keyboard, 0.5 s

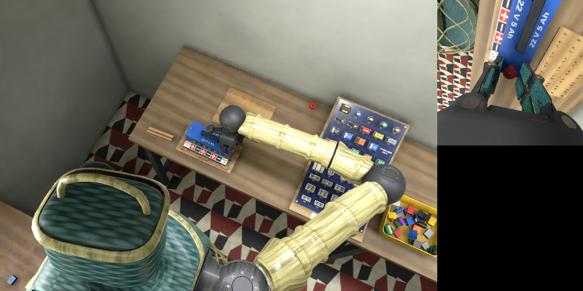R 55 1348 506, 0 100 0, 39 0 92, 36. Base. Camera 2269, 1 94 35, 100 -1 0

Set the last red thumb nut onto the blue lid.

> d2 r6 w1 q50
